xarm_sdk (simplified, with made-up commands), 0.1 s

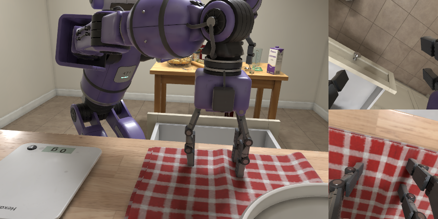R 810 -253 931, 0 1 -100, 71 71 0, 75. L 482 197 1017, 0 0 -100, 0 100 0, 128. Camera 1119 -637 1191, -73 60 -33, 63 77 3
right.set_servo_cartesian([810.0, -253.2, 931.5, 179.7, -0.2, 135.1])
right.set_gripper_position(499)
left.set_servo_cartesian([482.5, 196.9, 1016.8, -180.0, 0.0, -180.0])
left.set_gripper_position(850)

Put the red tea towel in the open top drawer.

right.set_servo_cartesian([809.1, -252.2, 926.4, 180.2, 0.0, 135.2])
right.set_gripper_position(436)
left.set_servo_cartesian([483.3, 196.7, 1016.4, -180.0, 0.0, -180.0])
